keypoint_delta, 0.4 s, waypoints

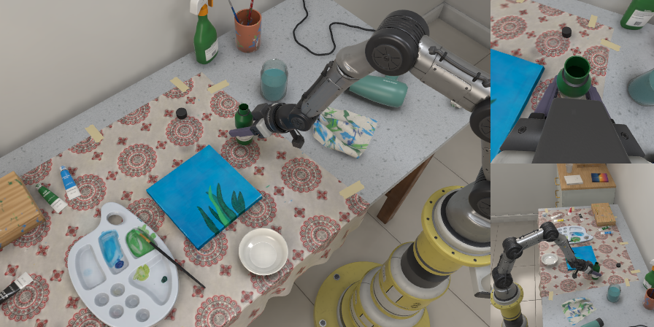R -27 887 674, -61 69 40, 55 0 83, 45. Camera 937, -1 85 53, 100 1 0

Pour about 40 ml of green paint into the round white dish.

R504446474509506505498499498
